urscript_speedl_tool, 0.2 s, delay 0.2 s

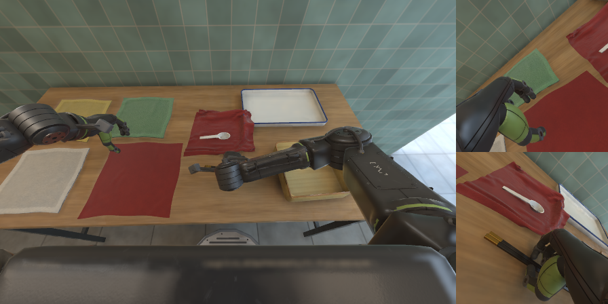R 5 585 290, 1 100 2, 14 -2 99, 4, tips 18 33 106, 19 59 108, 6 44 64, -10 42 57, -22 42 52. L -354 445 329, 0 100 0, 0 0 -100, 55, tips 15 -12 124, 24 -82 125, 7 -82 125, -10 -40 66, -21 -39 60. Base. Head 0 57. Camera 585, 0 84 54, 100 0 0

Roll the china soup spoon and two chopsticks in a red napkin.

speedl(in_tool([-0.001, 0.004, -0.038, 0.01, -0.01, 0.04]), a=5) # right
rq_move(255) # right
set_thumb([0.000, 0.000, 0.000]) # right
set_index([0.000, 0.000, 0.000]) # right
set_middle([0.000, 0.000, 0.000]) # right
set_ring([0.000, 0.000, 0.000]) # right
set_little([0.000, 0.000, 0.000]) # right
speedl(in_tool([0.000, 0.000, 0.000, 0.00, 0.00, 0.00]), a=5) # left
rq_move(110) # left
set_thumb([0.000, 0.000, 0.000]) # left
set_index([0.000, 0.000, 0.000]) # left
set_middle([0.000, 0.000, 0.000]) # left
set_ring([0.000, 0.000, 0.000]) # left
set_little([0.000, 0.000, 0.000]) # left
set_base([0.000, 0.000, 0.00])
set_head([0.00, 0.00])
